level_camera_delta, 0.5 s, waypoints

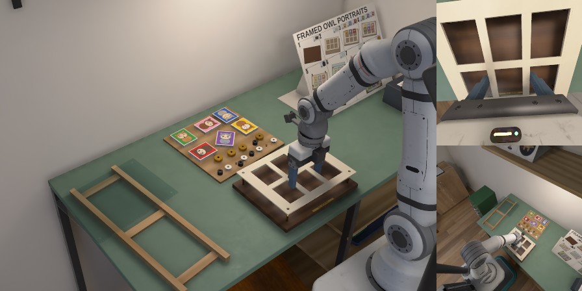R 240 965 1069, -1 100 -1, 79 1 62, 86. Base. Camera 1032, 0 63 78, 100 0 0

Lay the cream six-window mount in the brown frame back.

R501506501500500500489 B500500500
